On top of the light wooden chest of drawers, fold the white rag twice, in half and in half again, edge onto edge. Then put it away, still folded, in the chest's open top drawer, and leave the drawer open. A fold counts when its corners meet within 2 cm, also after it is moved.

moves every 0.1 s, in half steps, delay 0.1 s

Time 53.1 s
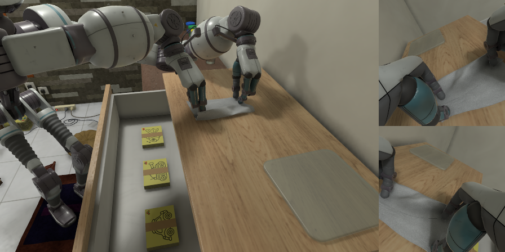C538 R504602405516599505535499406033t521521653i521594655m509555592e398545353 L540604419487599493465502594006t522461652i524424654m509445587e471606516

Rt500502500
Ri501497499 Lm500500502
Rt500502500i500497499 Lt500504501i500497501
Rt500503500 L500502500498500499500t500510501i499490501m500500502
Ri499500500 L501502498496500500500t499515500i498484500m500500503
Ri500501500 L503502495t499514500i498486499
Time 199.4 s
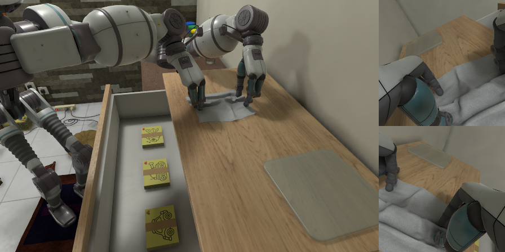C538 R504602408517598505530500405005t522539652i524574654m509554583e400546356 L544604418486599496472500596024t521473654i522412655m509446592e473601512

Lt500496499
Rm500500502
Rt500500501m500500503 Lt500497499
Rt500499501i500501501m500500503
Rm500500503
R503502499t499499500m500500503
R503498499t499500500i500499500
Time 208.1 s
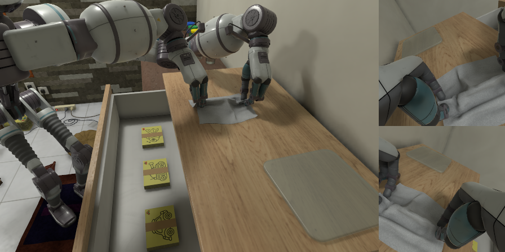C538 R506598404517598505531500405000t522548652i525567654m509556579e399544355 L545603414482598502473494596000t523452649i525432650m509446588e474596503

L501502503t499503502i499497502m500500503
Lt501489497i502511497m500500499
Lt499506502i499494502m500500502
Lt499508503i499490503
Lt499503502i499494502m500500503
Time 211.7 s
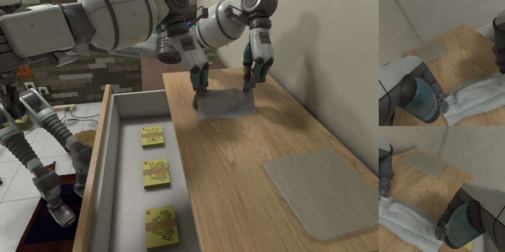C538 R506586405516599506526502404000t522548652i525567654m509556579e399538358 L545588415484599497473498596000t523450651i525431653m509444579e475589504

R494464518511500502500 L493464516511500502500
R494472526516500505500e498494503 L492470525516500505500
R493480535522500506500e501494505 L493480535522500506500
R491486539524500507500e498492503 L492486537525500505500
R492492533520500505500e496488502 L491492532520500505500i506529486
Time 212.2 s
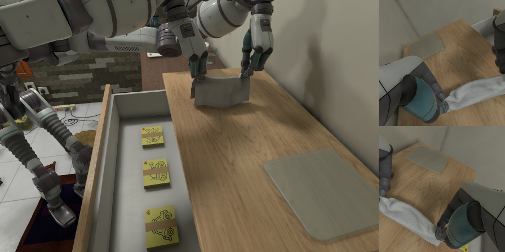C538 R504579412513597519526516405000t522548652i525567654m509556579e398536359 L543581423480597510474484595000t523451651i525431653m509444579e476582502

R494496522512500503500e496488502 L494496522514500504500
R498498511506500501500t502518493i503483493e497494501 L498496511
Rt501514495i502487495e498500499
hold
hold
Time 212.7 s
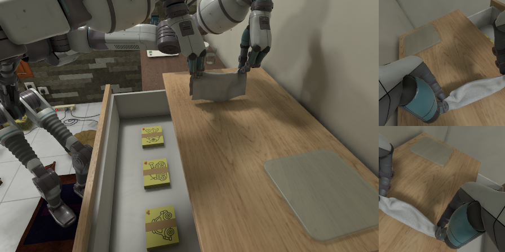C538 R503579416511596527526524406000t522548652i525567654m509556579e398534360 L542580427478596518474476594000t523451651i525431653m509444579e476578502

hold
hold
hold
R500500500
hold
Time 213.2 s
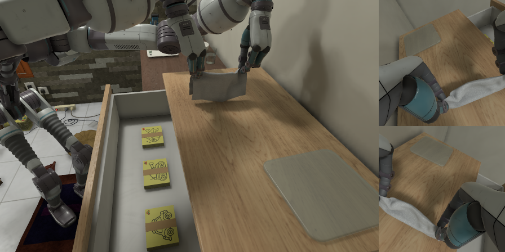C538 R503579416511596527526524406000t522548652i525567654m509556579e398534360 L542580427478596518474476594000t523451651i525431653m509444579e476578502

hold
hold
hold
hold
hold
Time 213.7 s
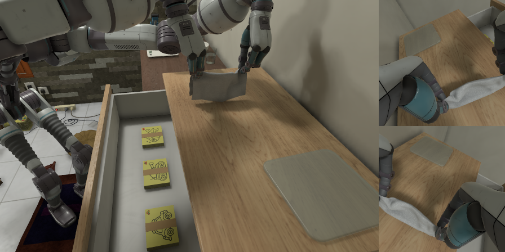C538 R503579416511596527526524406000t522548652i525567654m509556579e398534360 L542580427478596518474476594000t523451651i525431653m509444579e476578502

hold
R501504494502500501500 L501504494502500501500
R504508486504500500500 L503508488506500501500
R506514474508500502500 L506516474508500502500
R507520465512500503500 L511520467511500502500
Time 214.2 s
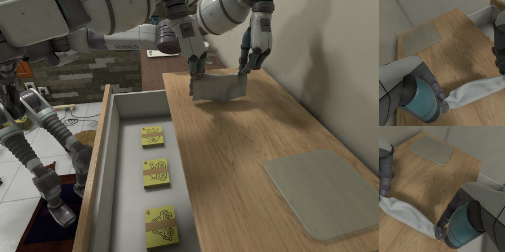C538 R503580414510595530525527407000t522548652i525567654m509556579e398536358 L542582424477595521474473593000t523451651i525432653m509444579e476577498

R507524460512500503500 L511522462511500502500
R508524458509500501500 L510522459509500501500
R510524464506500501500 L510524459506500501500
R511524462e492514482 L511524462
R510524464500500500500e493510484 L510524464
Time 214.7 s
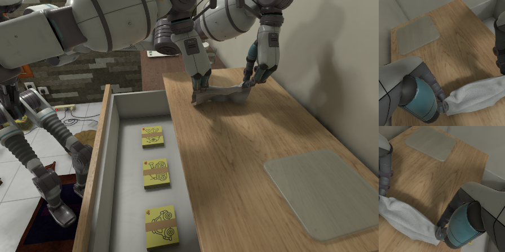C538 R505586404508592537525534409000t522548652i525567654m509556579e396542352 L545587415475593528475466591000t523451651i525432653m509444579e476574487

R510524464498500499500e494508487 L510524464
R508526463496500500500e495512488 L510526464497500498500
R510524464494500499500e495514488 L510526464495502497500
R509524466495500497500e497508489 L509522466493500496500
R508524467495500497500 L506524466494500499500
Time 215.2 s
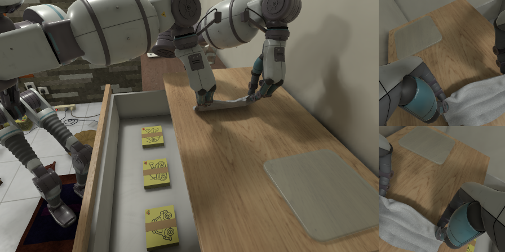C538 R509594393509594534525531408000t522548652i525567654m509556579e395545348 L548595404476594525475469592000t523451651i525432653m509444579e474574477

R508520467494500499500 L508522467494500499500
R508520470494500499500 L509520468492500498500
R507518472492500498500 L507520472
R506516474 L507516476495500497500
R505512480497500498500 L505510480495500497500
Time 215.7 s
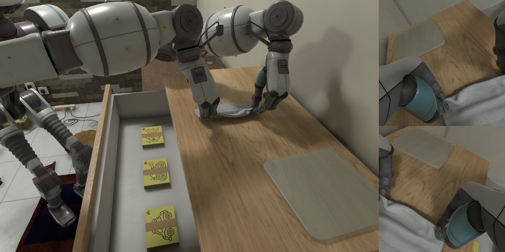C538 R511598386510595529526526407000t522548652i525567654m509556579e394547346 L550600397477595521474473593000t523451651i525432653m509444579e473575472

R503508488497500498500 L503508488
R500504496 L501504494
hold
hold
L500498500
R500498500t500508497i501493497m500500502 Lt502479491i504520491m500500502
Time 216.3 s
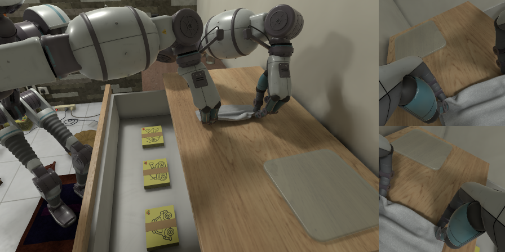C538 R511600383511595528526524407000t522548652i525567654m509556579e394548345 L551601394478596519474475593000t523451651i525432653m509444579e473575471

R501496498t500496500i500505500m500499506 L501498498t500499499i500502499m500501506
R501496498t499488501i498513501m500497510 L499496497t499513502i498489502m500503510
R501498498t499486501i498514501m499499510 Lt498515502i497486502m500501511
R501498498 L500498500t499514502i498487502
Rt500496500i499503500m500500503 Lt499506500i499495500m500500503
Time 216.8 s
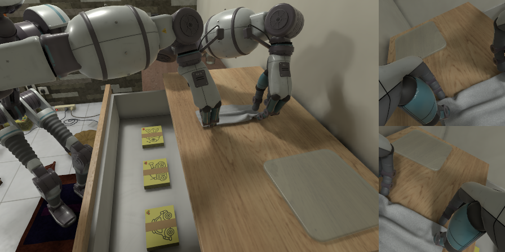C538 R511599383511595528526524407010t521537653i523580655m508554590e394548345 L551601394478596519474475593009t521463653i523420655m509446590e473575470

Rm500500502 Lt500501500m500500502
Rm500500502 Li500501500
hold
R500498500t500498500i500502500 L500498500t500502500i500498500
R498490499497500501500t500494500i499506500 L501490498497500501500t500506500i499495500
R498482496496500500500t500494500i499506500 L504480498494500499500t500506500i499494500
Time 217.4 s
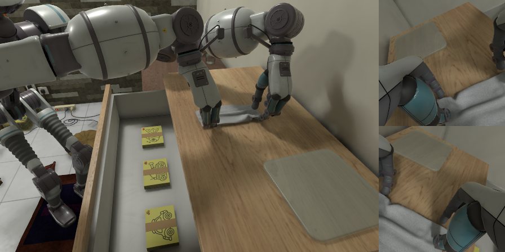C538 R511598383511596527526524406016t521532653i523584655m508554593e394547345 L551600394478596518474476594017t521468653i523416655m509446593e473574470

R496468495492496498500 L508466502490500497500
R496460495488490497500i500501500e493470503 L512458512489498496500
R500458500485476498500t500496500i499503500e490468501 L518452529488494493500
R505466508485462498500t500494501i499505500e490476497 L522454548488492493500
R511476513487448499500e488490488 L529462573492488493500
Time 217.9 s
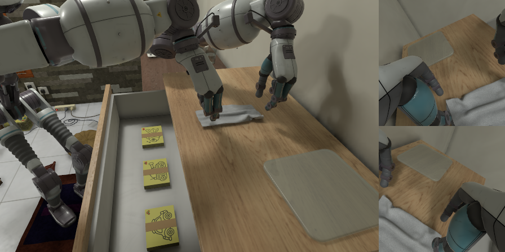C538 R511590382509598519539514409025t521526653i522589655m508554593e392542346 L555590397482598509471486595022t521472653i522412655m509446593e474573474

R515486518490438501500e490502485 L531470586495486492500
R514494523492432502500i500501500e490508482 L530474590496484491500
R513496524490430501500e491512483 L528476589496484491500
R513496524491428499500e494520483 L524478582496484491500e505510577
R513500524492428498500e496524484 L521480571498484492500
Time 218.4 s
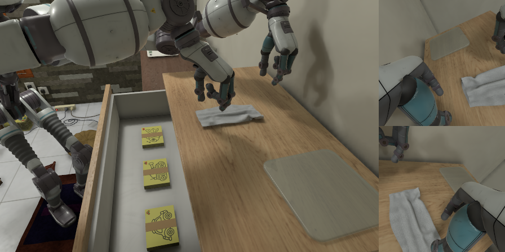C538 R514586388498600510587506452031t521522654i522593655m508554593e390543342 L563582422490600502456494589022t521472653i522412655m509446593e476577499

R513506524493430496500 L518482560498484492500
R512508523494432494500 L516484551499484490500
R511508521494436494500 L514486548499486490500
R510506518494446494500e508528498 L511490539500488493500
R508504514498460496500e504516500 L509492528499492495500
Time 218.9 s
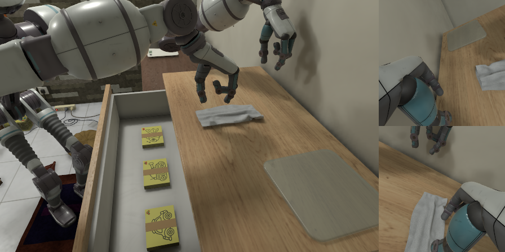C538 R518588393499600501600501510031t521522654i522593655m508554593e391551339 L567577436499600501443499582022t521472653i522412655m509446593e475579512

R505504508498474499500e503512502 L505494519499496497500
R501504503500488500500e506514501 L502500508500498500500
hold
hold
hold
